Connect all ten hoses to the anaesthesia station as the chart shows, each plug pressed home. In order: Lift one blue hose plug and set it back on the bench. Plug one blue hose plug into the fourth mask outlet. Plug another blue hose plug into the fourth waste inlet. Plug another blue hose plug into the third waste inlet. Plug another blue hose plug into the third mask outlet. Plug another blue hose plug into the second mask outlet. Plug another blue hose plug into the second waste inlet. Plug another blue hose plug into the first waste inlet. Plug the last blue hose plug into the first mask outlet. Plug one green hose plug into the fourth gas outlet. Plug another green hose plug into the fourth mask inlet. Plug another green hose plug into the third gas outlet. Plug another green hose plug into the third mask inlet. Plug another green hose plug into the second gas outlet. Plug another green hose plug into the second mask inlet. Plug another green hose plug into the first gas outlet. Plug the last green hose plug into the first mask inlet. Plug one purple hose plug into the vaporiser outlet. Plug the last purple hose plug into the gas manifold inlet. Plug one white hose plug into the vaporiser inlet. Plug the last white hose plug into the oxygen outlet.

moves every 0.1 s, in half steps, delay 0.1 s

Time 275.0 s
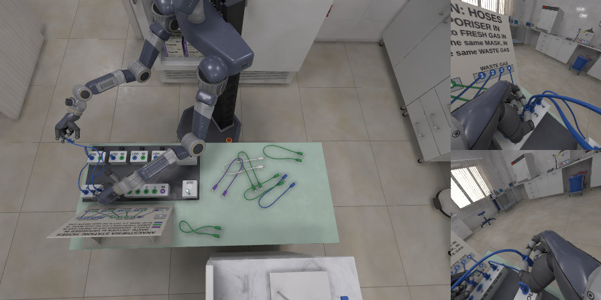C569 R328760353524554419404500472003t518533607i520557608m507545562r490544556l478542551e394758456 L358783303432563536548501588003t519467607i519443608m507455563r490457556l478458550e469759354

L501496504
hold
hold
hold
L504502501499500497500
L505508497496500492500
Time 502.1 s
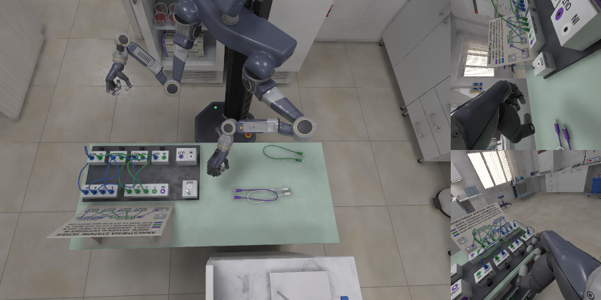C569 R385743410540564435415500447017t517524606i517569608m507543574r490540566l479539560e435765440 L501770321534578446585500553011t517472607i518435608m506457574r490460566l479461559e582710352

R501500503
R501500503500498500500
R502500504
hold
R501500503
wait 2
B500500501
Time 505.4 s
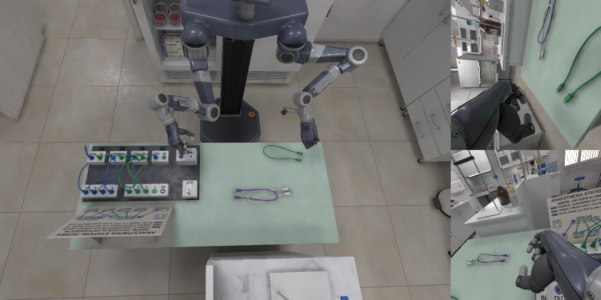C569 R469743345575564483478500402017t517524606i517569608m507543574r490540566l479539560e484765402 L615770364561578486523500597011t517472607i518435608m506457574r490460566l479461559e651710443

L498518502
L496540501
L494558499
L493568497500502500500
L494574499e492546489
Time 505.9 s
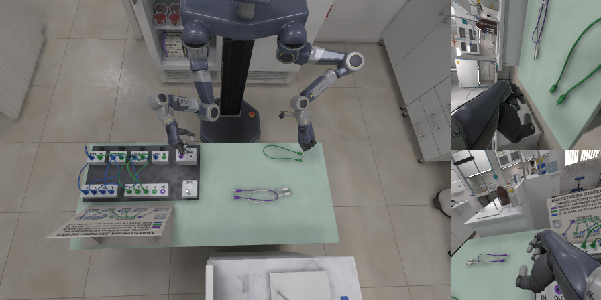C569 R469743345575564483478500402017t517524606i517569608m507543574r490540566l479539560e484765402 L614780364561578486523500597011t517472607i518435608m506457574r490459566l479461559e650716442

L496570501e492542491
L496556501e493536495
L498538502
L500518502
hold
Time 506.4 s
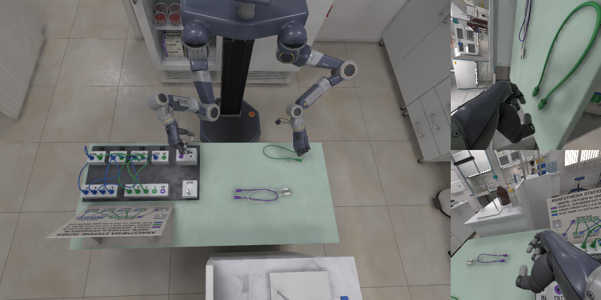C569 R469743345575564483478500402017t517524606i517569608m507543574r490540566l479539560e484765402 L613795363561578486523500597011t517472607i518435608m506457574r490459566l479461559e648727440

hold
L498516500500502500500
L498534500500504500500
L498538500
L498532500
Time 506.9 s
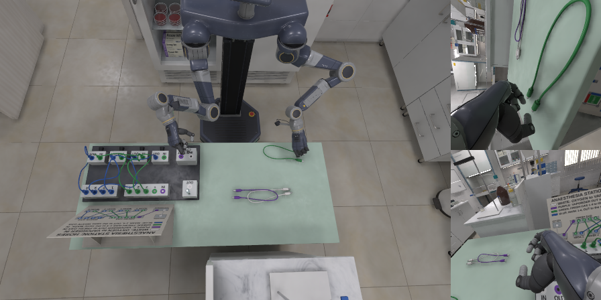C569 R469743345575564483478500402017t517524606i517569608m507543574r490540566l479539560e484765402 L613800363561578485525500597011t517472607i518435608m506457574r490459566l479461559e647730441

L498526500
L498520502
L498514502
L500510502
L500506502
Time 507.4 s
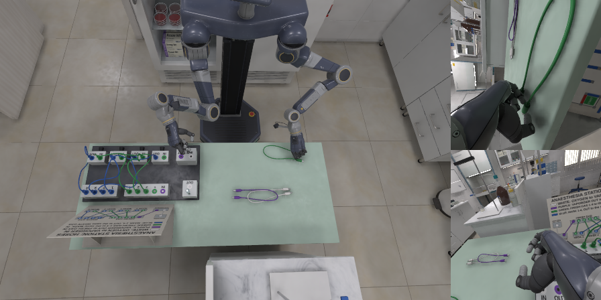C569 R469743345575564483478500402017t517524606i517569608m507543574r490540566l479539560e484765402 L613807363561578484525500597011t517472607i518434608m506457574r490459566l479461559e646734441

hold
hold
L498498498t500496500i500504500e500496492
L497498496t500495500i500505500e500496490
L497498496i500505500e498500492
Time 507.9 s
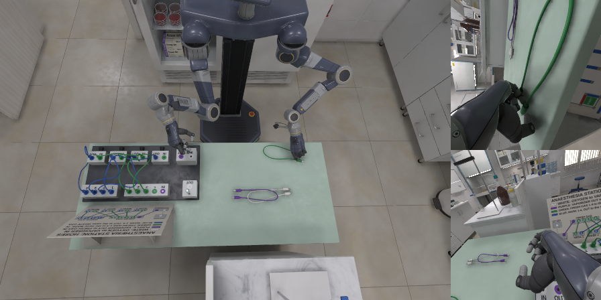C569 R469743345575564483478500402017t517524606i517569608m507543574r490540566l479539560e484765402 L613807363561578484525500597009t517470607i518436608m506457574r490459566l479461559e646735440

L497498496i501506500e499500494
Li501506500
Li501506500
L500500500t501497497i501505496m500500499r500500499l500500499
Lt502489494i502510493m501500497r500500497l501500497
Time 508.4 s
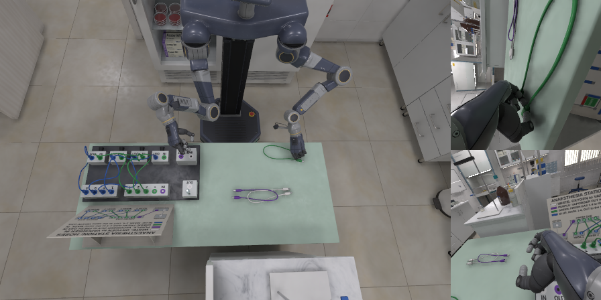C569 R469743345575564483478500402017t517524606i517569608m507543574r490540566l479539560e484765402 L613807362561578484525500597003t517468607i519442609m506457574r490459566l479461559e646734439

L498494502t502484491i503514490
L498484502t501487493i502512492m500500497r500500497
L500474502t501489495i502511495m500500497r500500497l501499497
L500470500t501493496i502508496m500500497
L498478500m500500497r500500497
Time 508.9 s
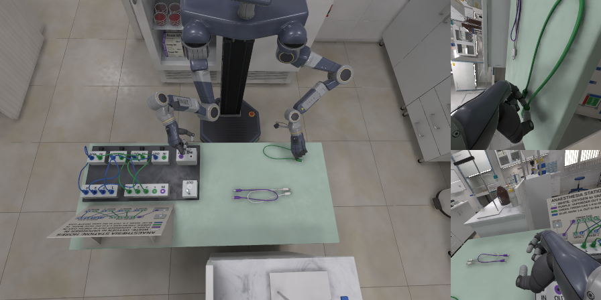C569 R469743345575564483478500402017t517524606i517569608m507543574r490540566l479539560e484765402 L613803362561578484525500597002t518467606i519442608m506457570r490460562l479460555e646733440

Lm500500497r500500497l500500498
Lm500500497l500500498
hold
R502500502 L500494502m500500497r500499498l500499498
R525508503500498500500 L500472502
R552520504500496500500 L502446500500500502500e512460500
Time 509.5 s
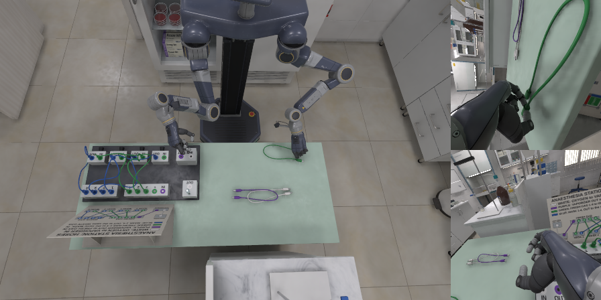C569 R470743345575564483478500402017t517524606i517569608m507543574r490540566l479539560e484765402 L613801362561578484525500597002t518466606i519442608m506457565r490460558l479460552e647731440

R574528506500496498500 L507420493502500512500t500492496m500499499r499499499l500499499e518432507
R591534507500496498500 L513404485505500524500e516414519
R597536508500494500500 L517398480508500529500
R597536508500494500500 L518398478508500533500m500499500r500499499
R597538506500494498500 L518398476509498535500t501491495i501510494
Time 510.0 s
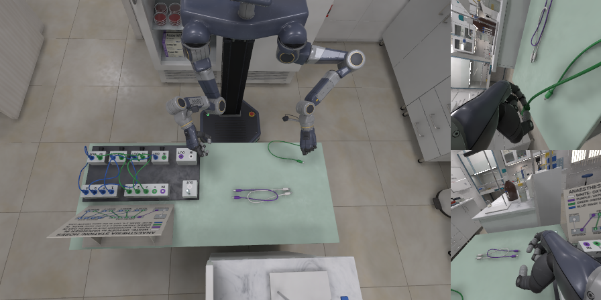C569 R491751346575564487482500402017t517524606i517569608m507543574r490540566l479539560e493774418 L615780358549586488525500597002t518466606i519442608m506456563r490458557l478458551e651712444

R597538506500494498500 L518398476509498537500t501489494i501512493r500499499
R597536506500494498500 L516400477507498537500t501490495i501511494
R597536506500494498500 L516400477507498535500t502489494i503512493e494468511
R597538506500494498500 L516400477509498535500t501493496i502509495m500500499e497488496
R597538506498494498500 L516402477509500537500e499502486
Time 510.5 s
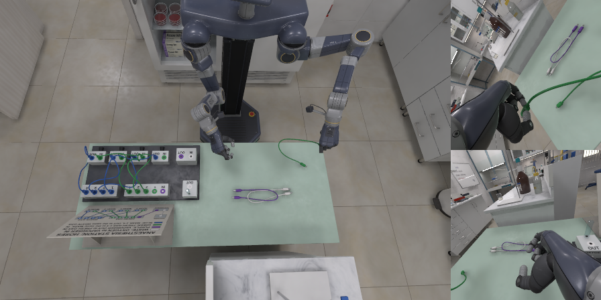C569 R519762347577563491488500401017t517524606i517569608m507543574r490540566l479539560e493780436 L620752352518598495524500597003t517466606i519442609m506455563r490457556l478458551e649693450

R595536506498494498500 L514410479507500535500t501493497e500506478
R595536506500494498500 L512418479506500529500e500514469
R597536506500494498500 L509430484507500525500e501524461
R597536508500494500500 L508442488506500521500e497512466
R597536506500496500500 L505454493503500514500e495498476
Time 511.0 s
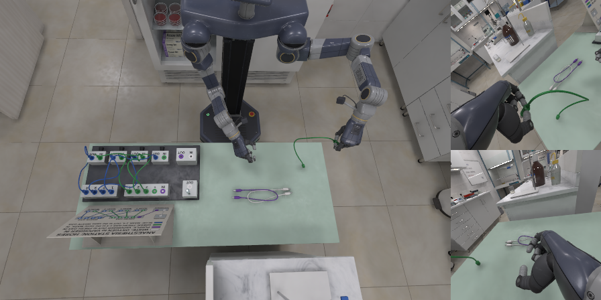C569 R547773348578562496495500400017t517524606i517569608m507543574r490540566l479539560e493781442 L623729346488599503523500597003t518466606i519442609m506455562r490457556l478458551e649696444

R597536506500496498500 L500464500501500504500e497500484
R597534508500494498500 L496474503e499506484
R595536508500494498500 L496484503e500508490
R595538504500496498500 L498500500
R591540505500496500500 L498514500
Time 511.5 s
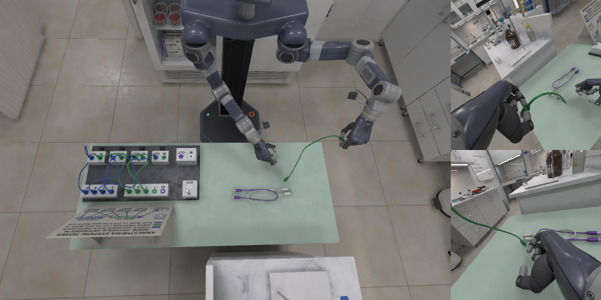C569 R574783349579562501501500400017t517524606i517569608m507543574r490540566l479539560e501778442 L624720345482598504523500597003t518466606i519442609m506455562r490457556l478458551e649697440

R568534503e536480495 L496524503
R543526502 L496524503
R519514502 L498512502
hold
L496500503
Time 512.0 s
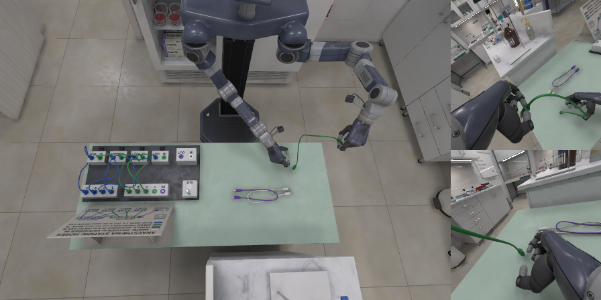C569 R591792350578562502503500400017t517524606i517569608m507543574r490540566l479539560e508775440 L624725344482598504523500597003t518467606i519442609m506455562r490457556l478458551e649700440

hold
L498498502
hold
R498496500
hold
